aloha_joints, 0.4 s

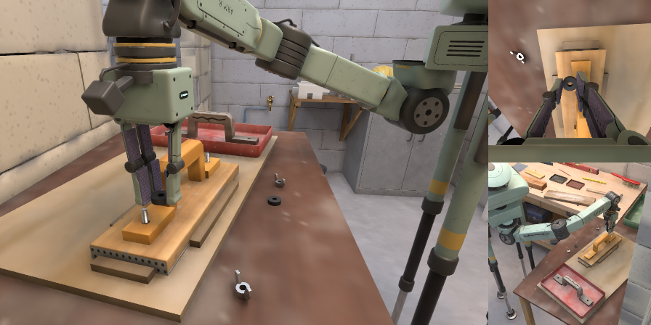R joints -34 109 -88 56 -74 102 -8, 512 567 996, -1 0 -100, 98 18 -1, 23. Torso joints 618. Base. Camera 266 811 1169, 42 -82 -38, -88 -47 2
[-0.586, 1.907, -1.537, 0.979, -1.297, 1.788, -0.147, 0.19, 0.618, 0.000, 0.000, 0.000]

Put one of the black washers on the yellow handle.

[-0.632, 1.897, -1.567, 0.858, -1.326, 1.784, -0.153, 0.00, 0.618, 0.000, 0.000, 0.000]
